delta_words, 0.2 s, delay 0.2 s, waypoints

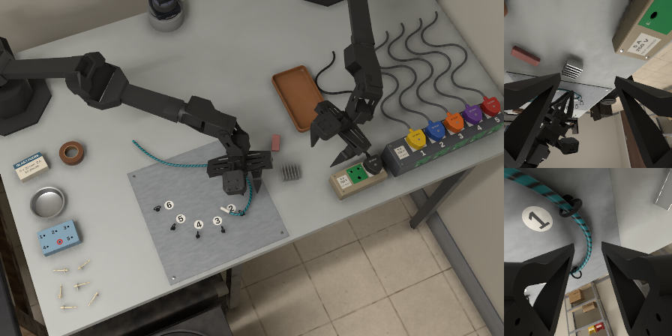R 54 1336 556, 27 89 -36, 96 -27 5, 33. L 226 1269 626, -37 87 -32, 62 -3 -79, 66. Camera 1359, 4 91 42, 100 -5 0

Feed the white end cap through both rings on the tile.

R right 0 cw 1 close 33 L away 1 ccw 1
